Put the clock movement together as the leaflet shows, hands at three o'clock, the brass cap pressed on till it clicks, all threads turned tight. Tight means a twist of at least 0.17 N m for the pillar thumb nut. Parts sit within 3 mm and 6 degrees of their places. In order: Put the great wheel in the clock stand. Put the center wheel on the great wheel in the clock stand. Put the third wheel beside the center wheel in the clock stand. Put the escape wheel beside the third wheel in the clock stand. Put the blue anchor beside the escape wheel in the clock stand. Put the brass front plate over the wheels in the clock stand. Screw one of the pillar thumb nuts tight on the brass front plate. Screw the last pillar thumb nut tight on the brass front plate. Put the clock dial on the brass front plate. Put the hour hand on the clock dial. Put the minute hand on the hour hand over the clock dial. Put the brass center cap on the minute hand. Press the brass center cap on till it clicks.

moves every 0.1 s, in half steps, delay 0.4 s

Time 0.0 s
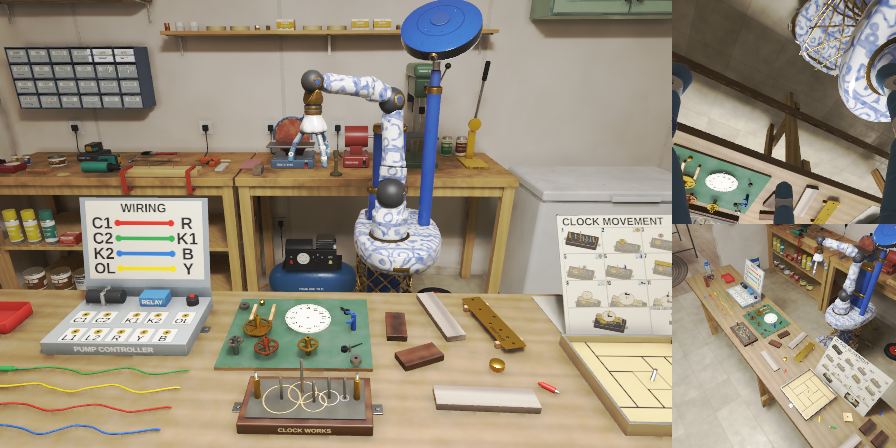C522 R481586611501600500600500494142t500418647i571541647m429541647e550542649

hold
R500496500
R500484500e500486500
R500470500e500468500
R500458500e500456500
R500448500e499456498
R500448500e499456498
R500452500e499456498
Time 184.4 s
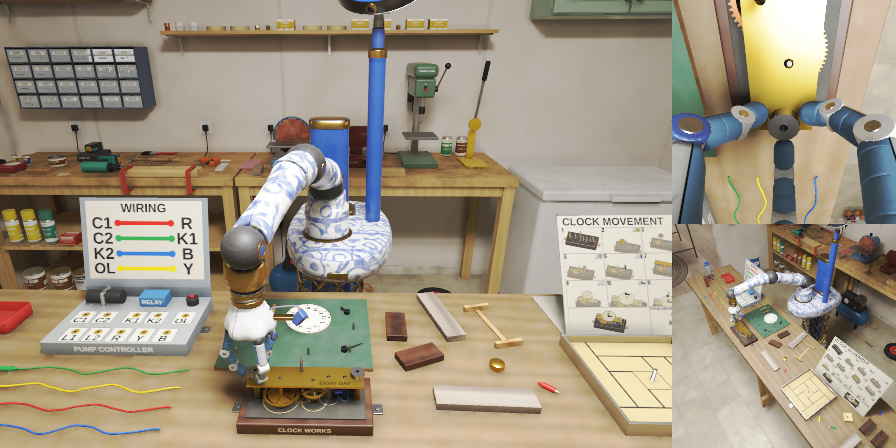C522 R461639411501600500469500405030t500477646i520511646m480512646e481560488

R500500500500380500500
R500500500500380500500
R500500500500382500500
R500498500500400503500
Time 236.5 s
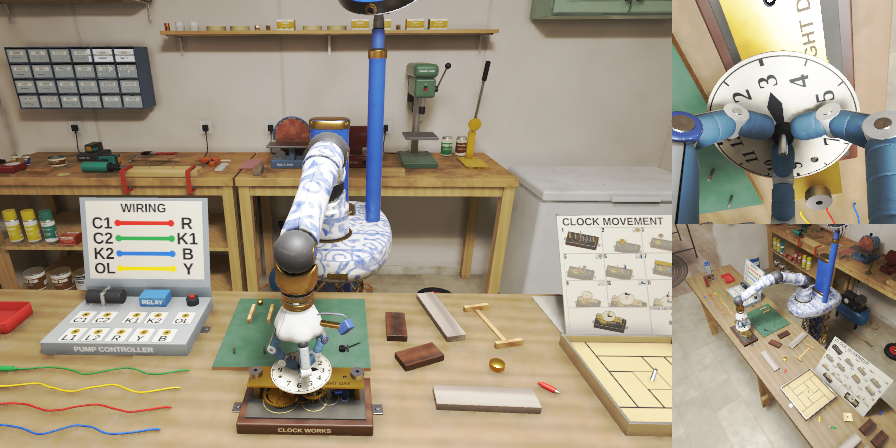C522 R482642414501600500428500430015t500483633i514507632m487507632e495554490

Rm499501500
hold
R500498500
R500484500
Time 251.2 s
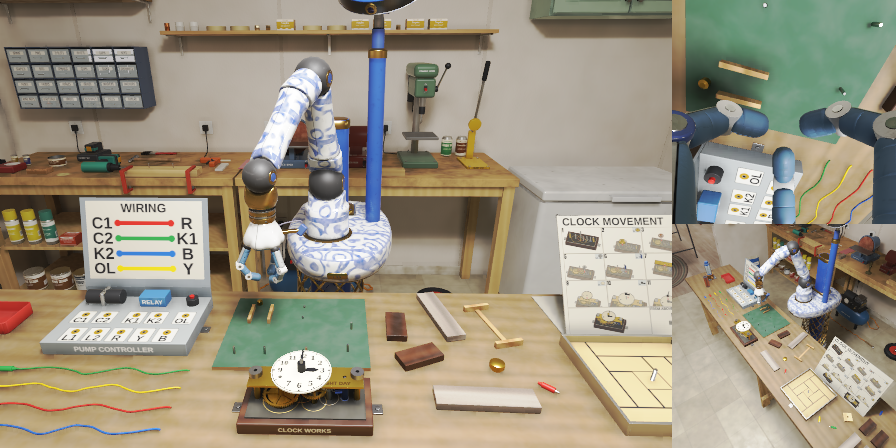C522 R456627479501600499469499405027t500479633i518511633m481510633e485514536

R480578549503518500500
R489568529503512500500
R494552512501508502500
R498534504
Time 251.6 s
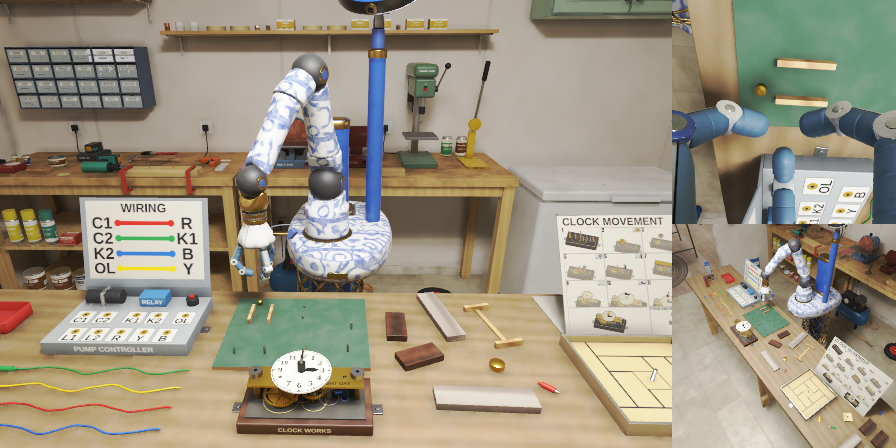C522 R449637496501600499453499412027t500479633i518511633m481510633e483513540

R501516502500502500500
hold
hold
hold
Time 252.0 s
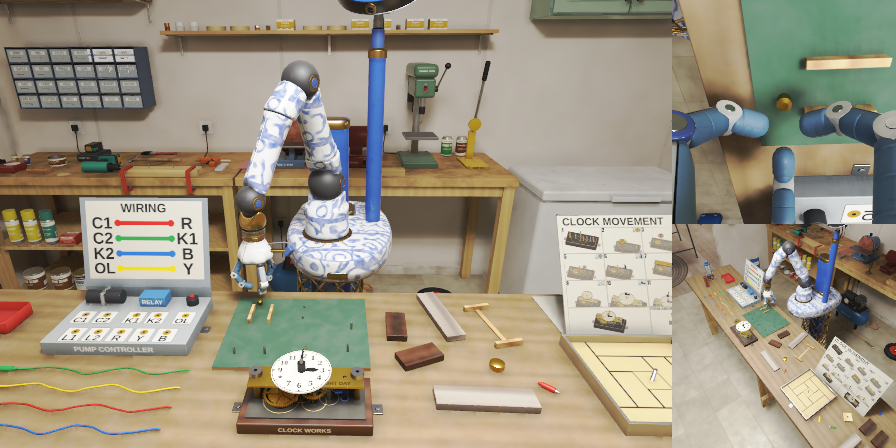C522 R447650501500600500445500416027t500479633i518511633m481510633e478517531

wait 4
R500512497
R503526498
R503538498
R503540500
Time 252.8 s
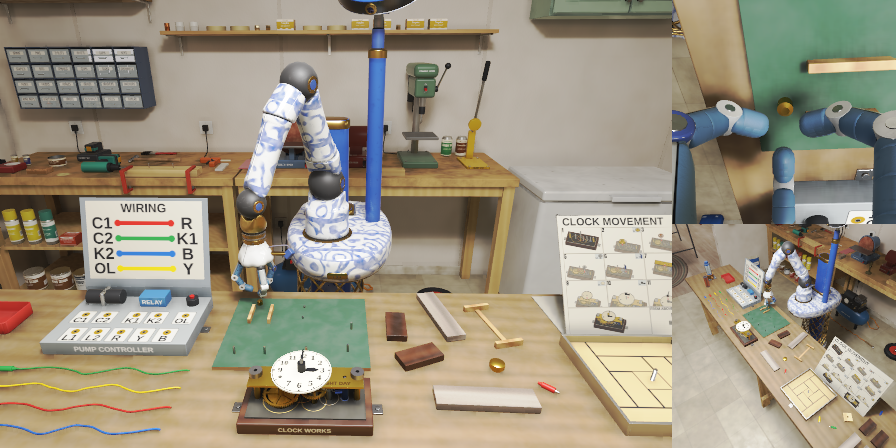C522 R447651501500600500445500417027t500479633i518511633m481510633e477518530

R500534500
R500522500
R500510500498500501500
hold
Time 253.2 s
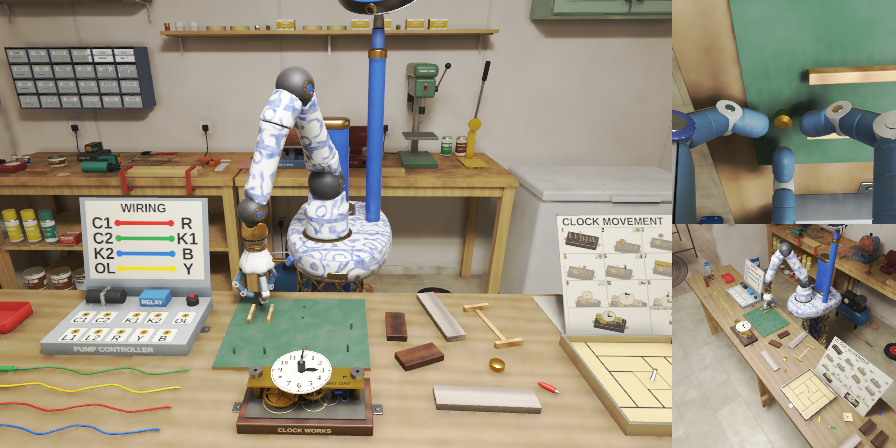C522 R448657501500600500445500417027t500479633i518511633m481510633e475520526

hold
hold
Rt500506500i495497500m505497500
hold
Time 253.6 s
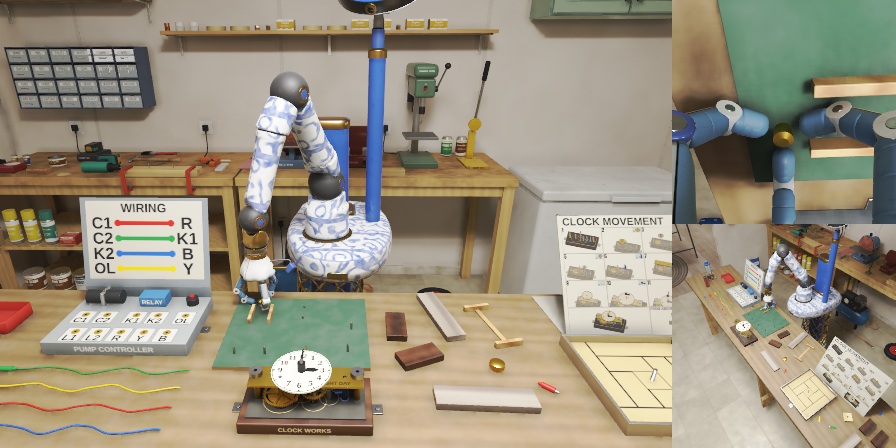C522 R448661501500600500445500417027t500479633i518511633m481510633e472523523

Rm505497500
Rt500504500i495497499m505497499
Rt500504500i495497499m505497499
Rt500504500m505498500
Rt500500499i499499499m502499499
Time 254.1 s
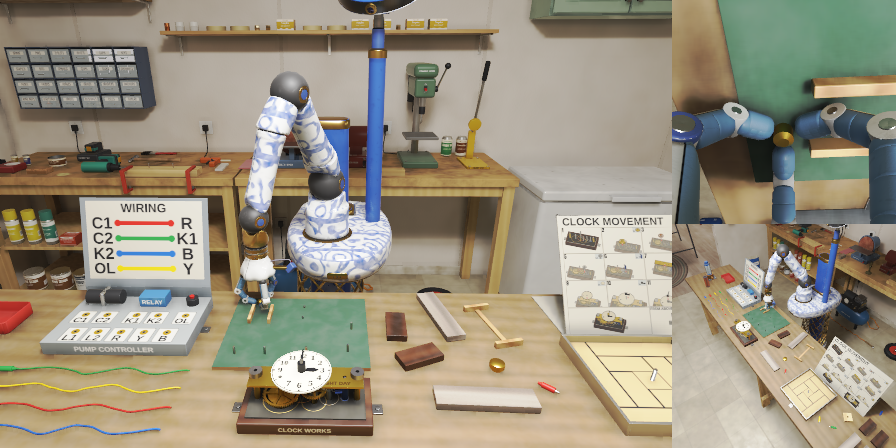C522 R448661501500600500445500417017t500484633i514508633m486508633e472523523

Rt500502497i496497496m505498496
R500494500m505497495
R500486500
R500476500i496499498m503498498
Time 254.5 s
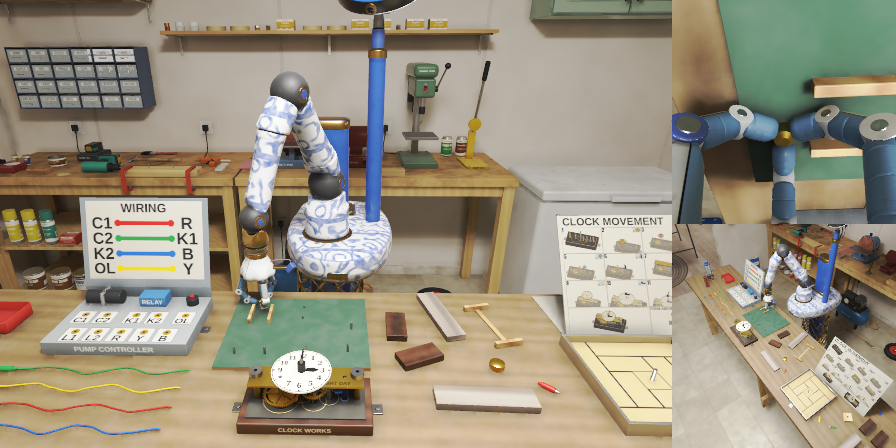C522 R448661501500600500445500417011t500486633i512507633m488507634e472523523

R500468500m503498498
R500472500
R500484500t500502499
hold
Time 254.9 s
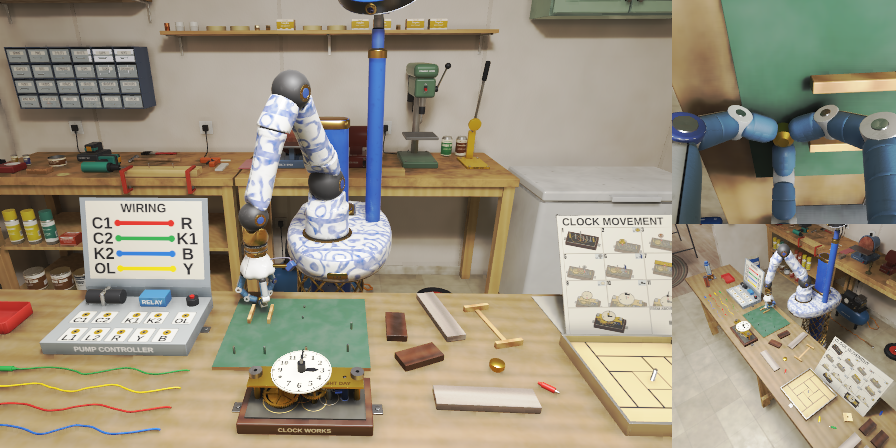C522 R448659501500600500445500416011t500486632i512506632m489506632e472522524

hold
hold
R502486499
R502466496500498500500
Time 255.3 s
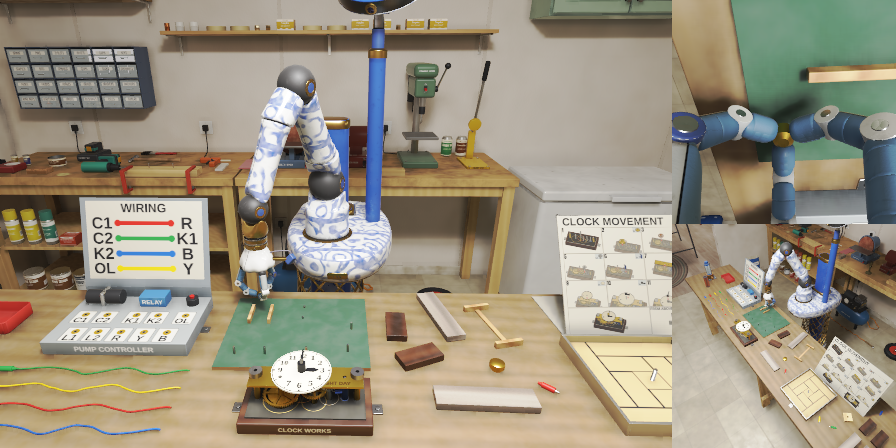C522 R448654501500600500445500416011t500486632i511507632m488506632e475520527

R505440486500494500500
R512420473500492500500
R522414450500488500500
R529420430502486499500
R537436411502484499500
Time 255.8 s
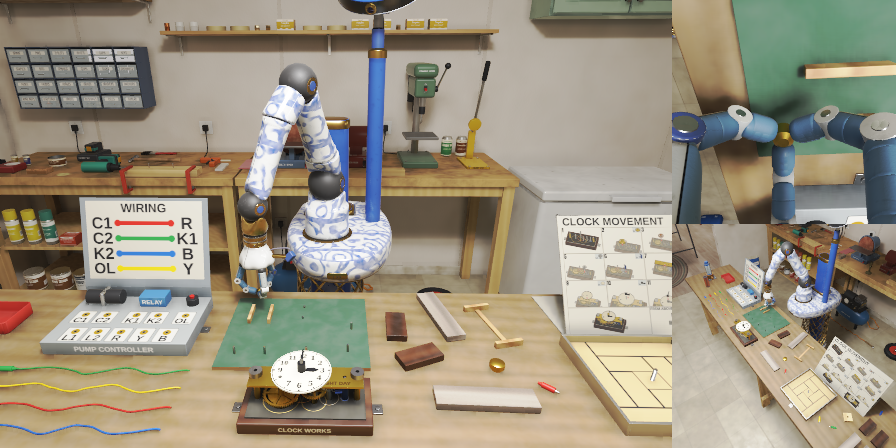C522 R448651500500600500445500416011t500486632i511507632m488506632e477518530

R541454400500482500500
R545470395500480500500e519518453
R545480392500480500500
R546488389500478500500
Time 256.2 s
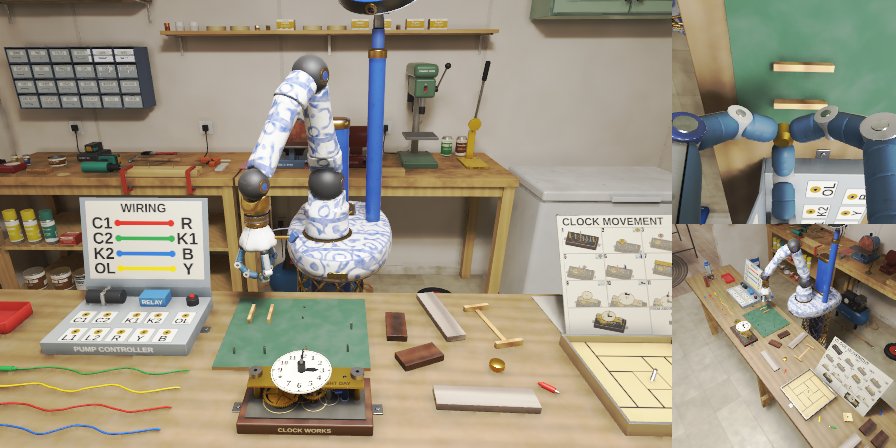C522 R452634491500600500452500412011t500486632i511507632m488506632e484514538

R547494391499478498500
R545500392499480498500
R545502392497480500500
R544506390497482500500
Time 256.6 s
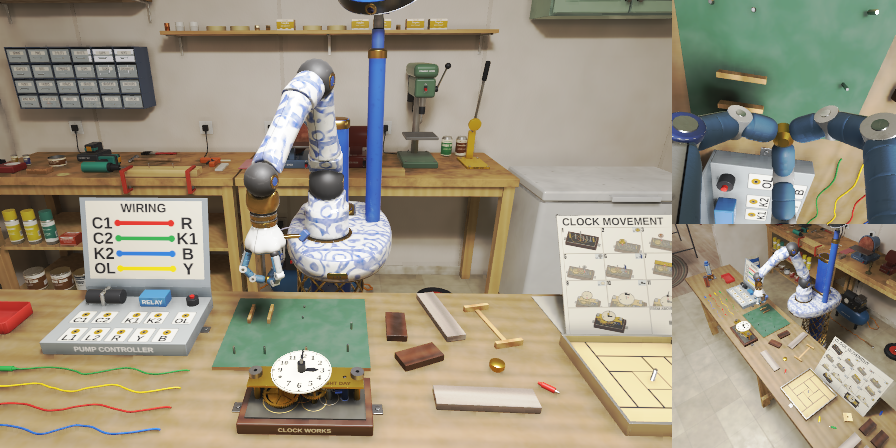C522 R460627469500600500465500406011t500486632i511507632m488506632e488517529

R544508390497482500500
R545512392497484500500
R543516396497486500500
R535524415497490500500
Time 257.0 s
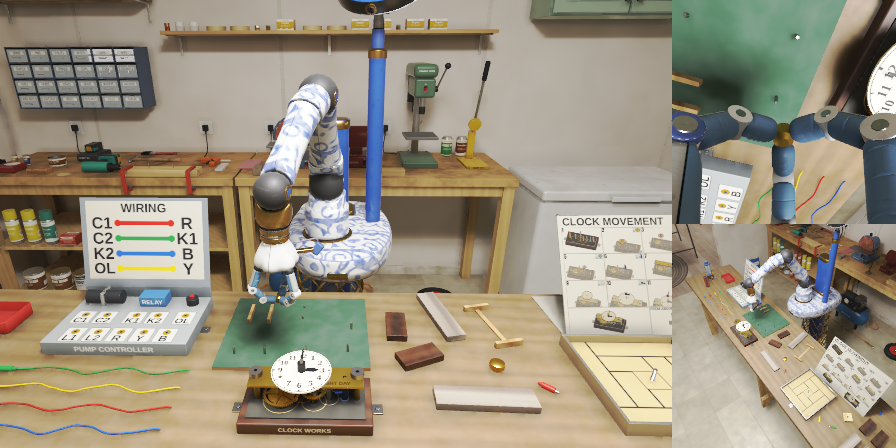C522 R470626446500600501479501402011t500486632i511507632m488506632e490526515

R525530435497492500500
R513528462
R505524484i497497498
R499514496
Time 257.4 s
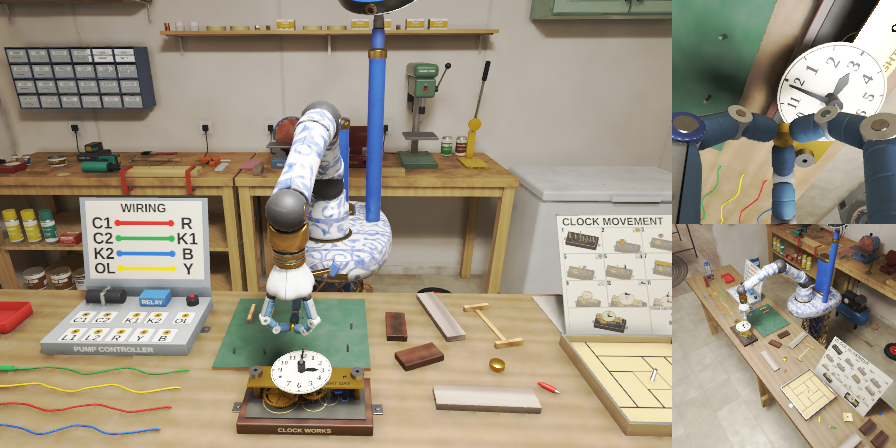C522 R479628423500600501491501400011t500486632i511507632m488506632e491540499

hold
hold
R498500501
hold
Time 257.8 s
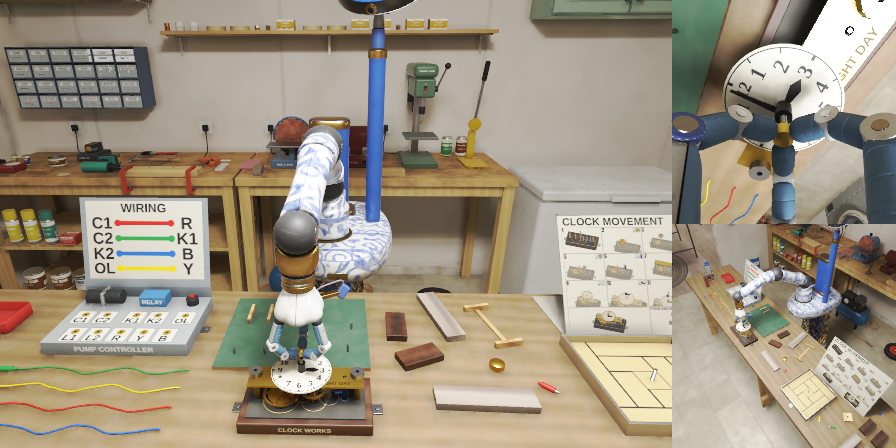C522 R482634414500600500494500400011t500486632i511507632m488506632e492551492

R500502503
R500502503
R498504501
R500504500
